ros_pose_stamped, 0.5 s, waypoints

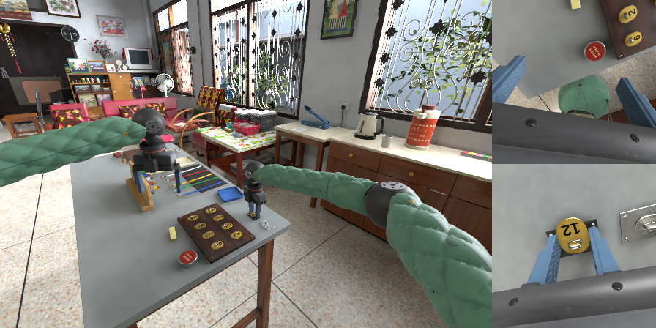R 987 -28 16, 0 0 -100, -81 -59 0, 35. L 764 282 268, 0 0 -100, 0 -100 0, 110. Camera 158 4 617, 92 1 -40, 1 -100 0
right_pose: {position: {x: 0.9869, y: -0.0280, z: 0.0159}, orientation: {x: 0.891, y: -0.454, z: 0.000, w: 0.002}}
right_gripper: {position: 0.0350}
left_pose: {position: {x: 0.7638, y: 0.2819, z: 0.2676}, orientation: {x: 1.000, y: 0.000, z: -0.001, w: 0.000}}
left_gripper: {position: 0.1100}

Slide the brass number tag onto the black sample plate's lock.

right_pose: {position: {x: 0.9866, y: -0.0286, z: 0.0153}, orientation: {x: 0.894, y: -0.448, z: 0.000, w: 0.004}}
right_gripper: {position: 0.0500}
left_pose: {position: {x: 0.7639, y: 0.2812, z: 0.2677}, orientation: {x: 1.000, y: 0.000, z: -0.001, w: -0.001}}
